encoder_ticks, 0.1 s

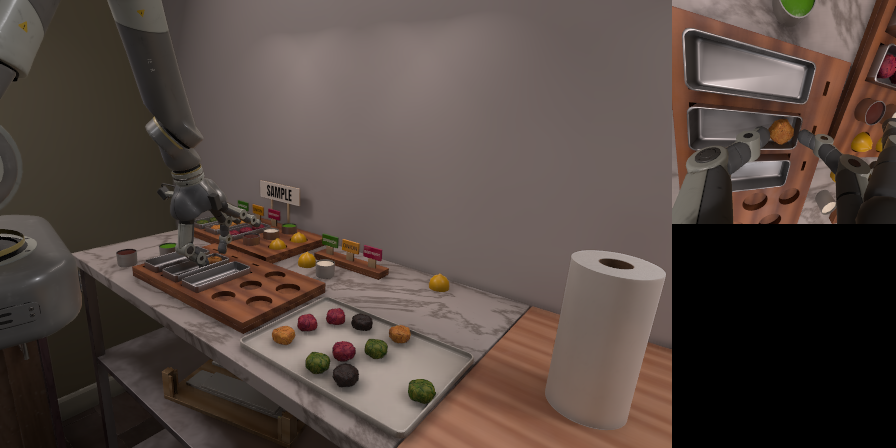R joints -19 24 15 130 -47 17 49, 469 245 52, 26 9 -96, 90 32 28, 37, tips 0 -31 176, 30 123 158, 0 29 178, -30 125 157. Torso joints 692. Base. Camera 85 -621 392, 63 73 -28, 76 -65 3
1829,2324,2220,3527,1513,2237,2606,37,0,-31,176,30,123,158,0,29,178,-30,125,157,692,0,0,2048

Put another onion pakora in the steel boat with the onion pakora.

1875,2296,2268,3530,1545,2269,2550,38,0,-32,176,30,124,157,0,29,178,-30,125,157,692,0,0,2048
